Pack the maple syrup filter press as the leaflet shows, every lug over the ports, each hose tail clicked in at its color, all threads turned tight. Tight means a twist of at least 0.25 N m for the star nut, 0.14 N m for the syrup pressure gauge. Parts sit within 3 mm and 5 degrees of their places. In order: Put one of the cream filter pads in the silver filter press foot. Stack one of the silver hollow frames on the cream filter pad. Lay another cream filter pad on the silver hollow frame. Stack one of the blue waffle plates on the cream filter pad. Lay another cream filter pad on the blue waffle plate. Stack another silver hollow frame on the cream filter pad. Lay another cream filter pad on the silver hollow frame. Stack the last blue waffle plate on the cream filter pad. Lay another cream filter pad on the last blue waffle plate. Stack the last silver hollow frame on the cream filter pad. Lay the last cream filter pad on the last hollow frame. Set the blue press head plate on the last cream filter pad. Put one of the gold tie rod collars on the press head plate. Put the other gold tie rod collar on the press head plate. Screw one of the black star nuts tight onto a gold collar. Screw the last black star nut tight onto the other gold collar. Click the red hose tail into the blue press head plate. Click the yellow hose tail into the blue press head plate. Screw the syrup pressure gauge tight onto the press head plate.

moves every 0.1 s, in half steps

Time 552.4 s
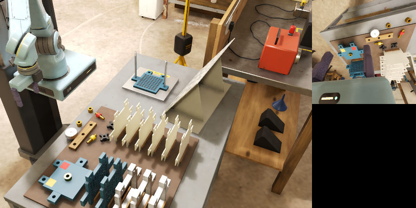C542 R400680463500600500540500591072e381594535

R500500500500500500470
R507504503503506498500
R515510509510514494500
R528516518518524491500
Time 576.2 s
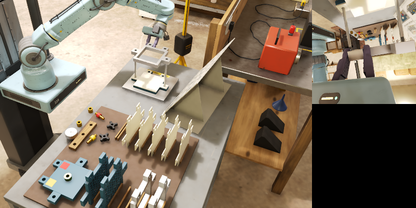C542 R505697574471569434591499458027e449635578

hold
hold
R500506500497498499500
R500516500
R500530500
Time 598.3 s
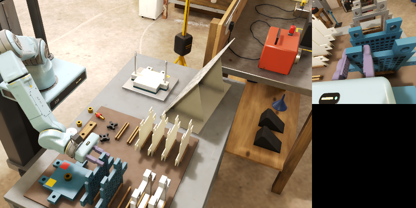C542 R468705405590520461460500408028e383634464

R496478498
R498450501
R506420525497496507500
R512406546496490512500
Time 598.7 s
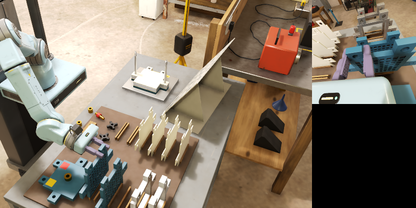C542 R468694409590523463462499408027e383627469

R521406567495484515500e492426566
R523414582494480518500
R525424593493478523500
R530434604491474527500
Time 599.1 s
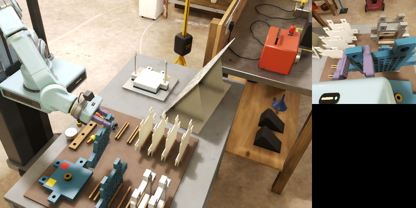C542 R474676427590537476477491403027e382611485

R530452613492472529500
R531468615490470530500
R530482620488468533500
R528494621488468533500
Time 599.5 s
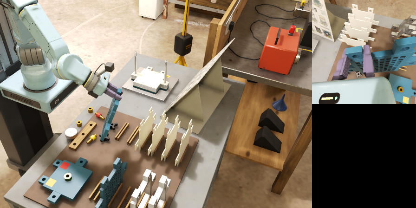C542 R480671453582556492503482402027e386600502

R529500623488468533500
R529504623486468535500
R527506622486468535500
R526506621486468535500
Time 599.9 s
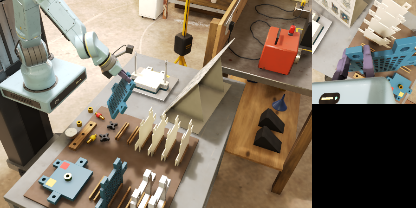C542 R486673480566575504531478407027e392596517

R524508622484468536500
R524510617483470534500
R520512603485474528500
R516512589484476524500
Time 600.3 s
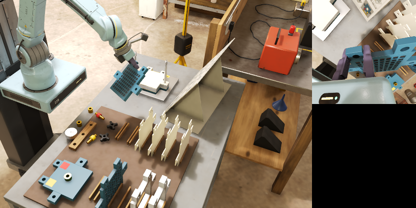C542 R491676504546589507554479419027e399595527

R514514588483476525500
R516514598482476528500
R521518609481474530500
R519518613480474532500e554518534
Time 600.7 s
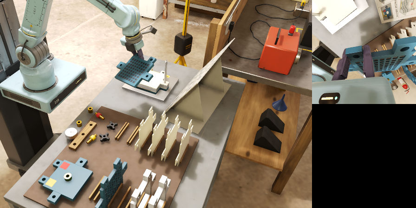C542 R495680526524597502572483433027e407596535

R518520616478474533500
R519520613478474533500
R520520615478474533500
R519520610480476532500
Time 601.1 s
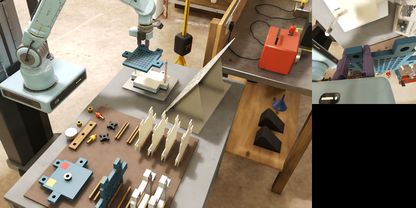C542 R499684551501599489586494450028e421602544

R513514589483480525500
R509510563487486517500
R505504530492492510500
R501498509
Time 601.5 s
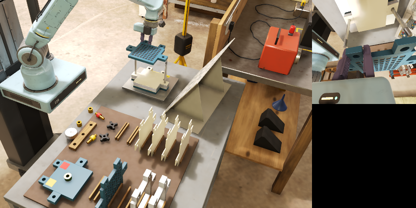C542 R501687563491598482591501458027e430609553

hold
R499496498497500499500
R501498502
R508506516496500500500
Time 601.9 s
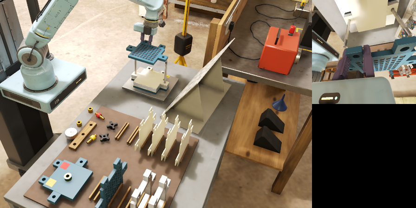C542 R501687563491598482591500458027e430609553

R514514534494500499500
R519518542
R518520543
R514522534
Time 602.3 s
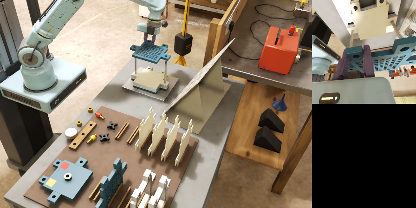C542 R505692572492598481591500458027e435613558

R508522521
R503516508
R501510502496500500500
R500508500
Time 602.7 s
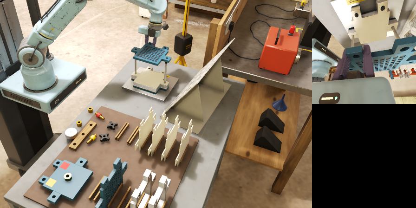C542 R505696574492598480591499458027e438616559

R500508500
hold
hold
hold
R500504500
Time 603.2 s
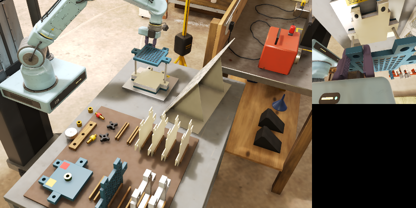C542 R505697574492598480591499458027e438616560

R502514499
R503534501499500498500
R503550501e518516491
R501570502502498499500e524522490
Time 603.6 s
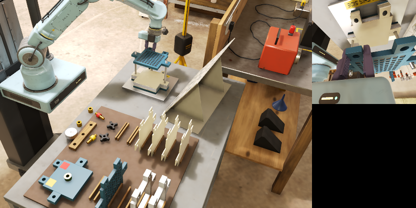C542 R505704574492598480591499458028e441619559

R503584501505498497500e526526496
R503578501503500498500e526530500
R503566501501500497500e523528500
R501550502e518522503
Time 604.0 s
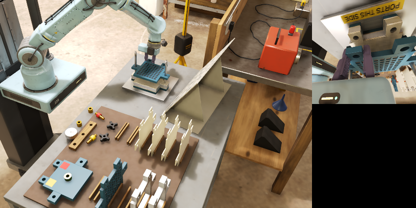C542 R506722574493598484591499458028e447625558

R501532502e510514505
R501512502e506508506
Re500502504
hold
hold
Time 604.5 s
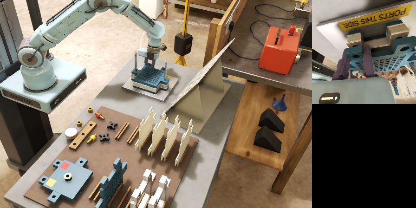C542 R506727574494599484591499458027e448627558

R503500501502500499514
hold
hold
hold
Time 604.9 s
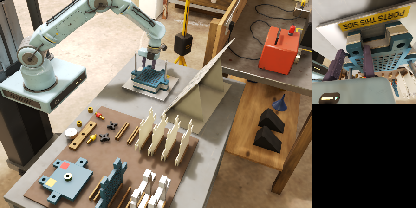C542 R506727574494599485591499458042e449627557

R499496498
R503474501
R507450500
R506436491501504497500
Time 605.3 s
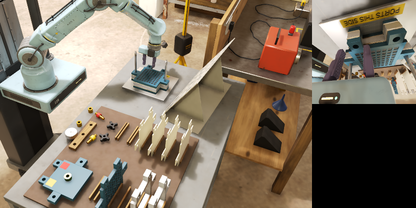C542 R507721574494599485591499458042e447625557

R507432477502508492500
R506426456505512485500
R509424438506516480500
R510426421510522475500
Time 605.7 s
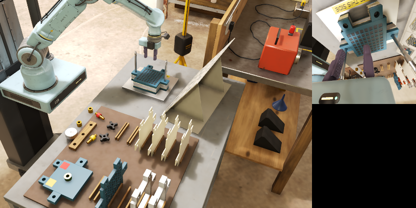C542 R508705565504599488586491450042e438615552

R507432413513526471500
R503446411513526471500
R501464419514524473500
R505478429514520477500
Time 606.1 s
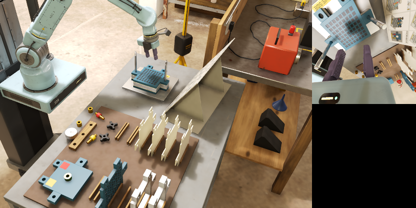C542 R510693546524597496571480433042e425606542

R502484431514518477500
R501488422515522472500
R500488408517526466500
R500492408518526465500
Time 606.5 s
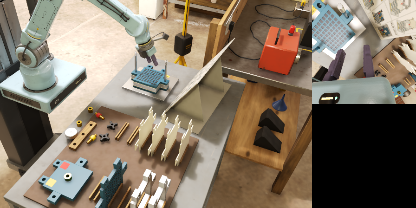C542 R510690528544590501553475419042e418602532

R499494416517524466500
R499498430513520471500
R497502443511518476500
R495506442510520475500
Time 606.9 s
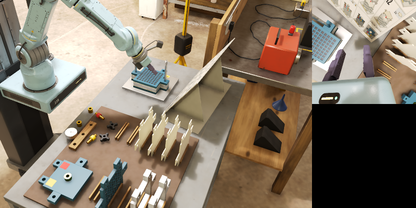C542 R510690513563578501533475409042e412602519

R490508435510522470500
R487510430510524468500
R484512430512526467500
R479516428513528464500
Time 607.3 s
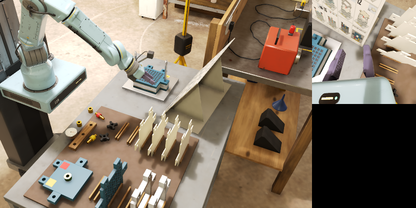C542 R507692497579561494509478403042e405607500

R476518428510530463500
R473520430510532463500
R472522433510532463500
R470524434510530463500
